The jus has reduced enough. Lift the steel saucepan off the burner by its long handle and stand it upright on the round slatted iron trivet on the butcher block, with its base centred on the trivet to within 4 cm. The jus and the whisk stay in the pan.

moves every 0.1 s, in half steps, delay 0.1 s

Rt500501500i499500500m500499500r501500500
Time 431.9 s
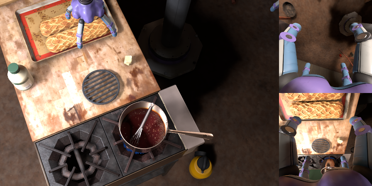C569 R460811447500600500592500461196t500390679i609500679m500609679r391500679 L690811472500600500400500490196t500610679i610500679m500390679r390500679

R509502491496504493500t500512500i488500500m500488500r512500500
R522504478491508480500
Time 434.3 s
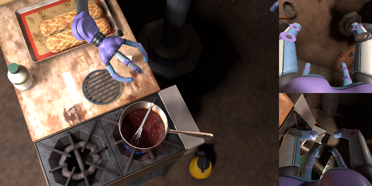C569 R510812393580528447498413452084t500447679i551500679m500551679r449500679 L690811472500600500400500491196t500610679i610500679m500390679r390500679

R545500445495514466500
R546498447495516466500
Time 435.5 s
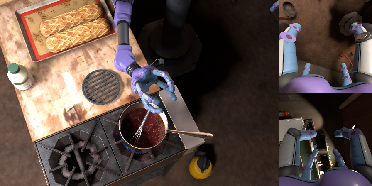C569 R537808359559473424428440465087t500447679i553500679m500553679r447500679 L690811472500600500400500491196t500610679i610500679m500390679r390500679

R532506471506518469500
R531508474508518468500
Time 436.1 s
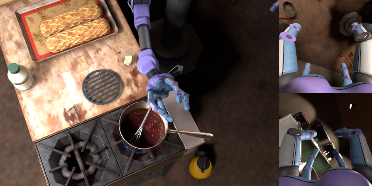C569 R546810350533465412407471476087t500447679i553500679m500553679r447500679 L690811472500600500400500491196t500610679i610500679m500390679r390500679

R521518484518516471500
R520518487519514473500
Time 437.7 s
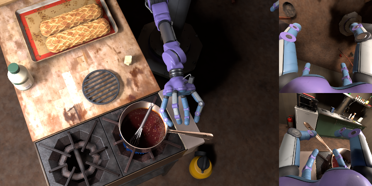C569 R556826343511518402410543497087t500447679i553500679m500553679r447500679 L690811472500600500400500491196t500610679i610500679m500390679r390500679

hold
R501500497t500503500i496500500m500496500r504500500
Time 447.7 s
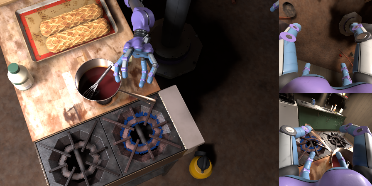C569 R506821389485518403412543522129t500426679i574500679m500574679r425500679 L690811472500600500400500490196t500610679i610500679m500390679r390500679

R507448542
R505454534
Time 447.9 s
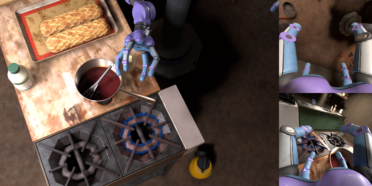C569 R507816394485518403412543522129t500425679i574500679m500574679r425500679 L690811472500600500400500490196t500610679i610500679m500390679r390500679

R502472520
R501490506
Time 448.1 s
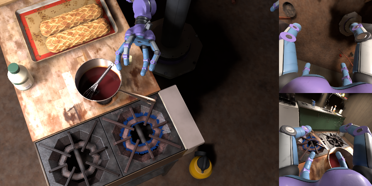C569 R507812398485518403412543522129t500425679i574500679m500574679r425500679 L690811472500600500400500491196t500610679i610500679m500390679r390500679

hold
hold
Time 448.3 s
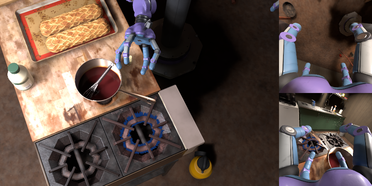C569 R507811398485518403412543522129t500425679i574500679m500574679r425500679 L690811472500600500400500491196t500610679i610500679m500390679r390500679

hold
hold
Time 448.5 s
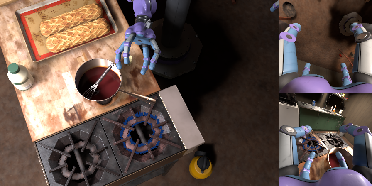C569 R507811398485518403412543522129t500425679i574500679m500574679r425500679 L690811472500600500400500491196t500610679i610500679m500390679r390500679

hold
hold
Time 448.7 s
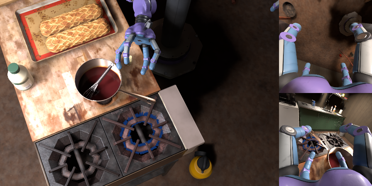C569 R507811398485518403412543522129t500425679i574500679m500574679r425500679 L690811472500600500400500491196t500610679i610500679m500390679r390500679

hold
hold
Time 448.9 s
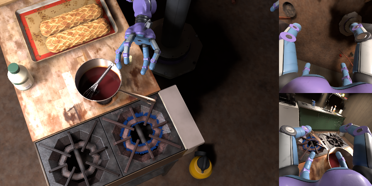C569 R507811398485518403412543522129t500425679i574500679m500574679r425500679 L690811472500600500400500491196t500610679i610500679m500390679r390500679

hold
hold
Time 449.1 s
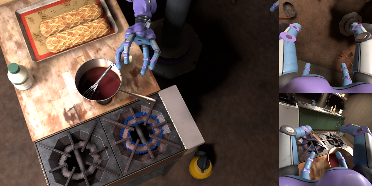C569 R507811398485518403412543522129t500425679i574500679m500574679r425500679 L690811472500600500400500491196t500610679i610500679m500390679r390500679

hold
hold
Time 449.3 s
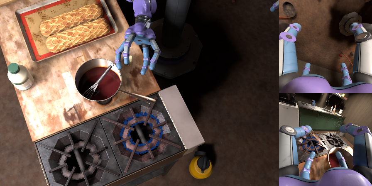C569 R507811398485518403412543522129t500425679i574500679m500574679r425500679 L690811472500600500400500491196t500610679i610500679m500390679r390500679

hold
hold
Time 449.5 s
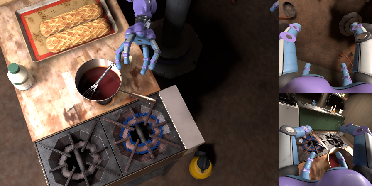C569 R507811398485518403412543522129t500425679i574500679m500574679r425500679 L690811472500600500400500491196t500610679i610500679m500390679r390500679

hold
hold
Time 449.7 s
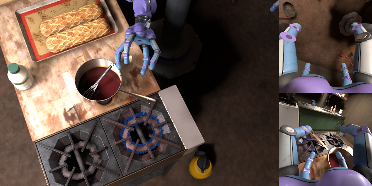C569 R507811398485518403412543522129t500425679i574500679m500574679r425500679 L690811472500600500400500491196t500610679i610500679m500390679r390500679

done
